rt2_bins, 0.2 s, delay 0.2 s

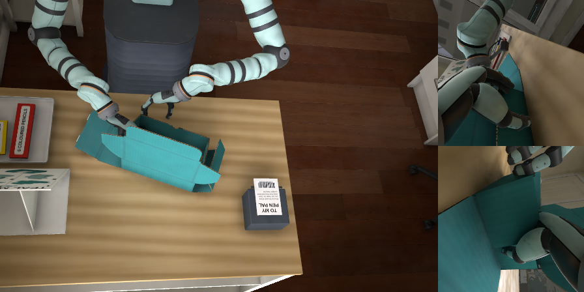R 534 -71 27, 62 5 -78, 28 92 28, 0, tips 11 35 103, 17 44 105, 7 45 106. L 433 14 55, 31 -13 -94, 2 99 -13, 55, tips 13 -5 105, 18 -73 106, 4 -72 105. Base. Camera 1066 -64 1221, -40 21 -89, 7 98 19

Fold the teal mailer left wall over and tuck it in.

0 128 128 128 128 128 128 255 128 128 128 128 128 128 128 128 128 131 127 128 128 128 128 77 128 128 128 128 128 128 128 128 128 128 128 128
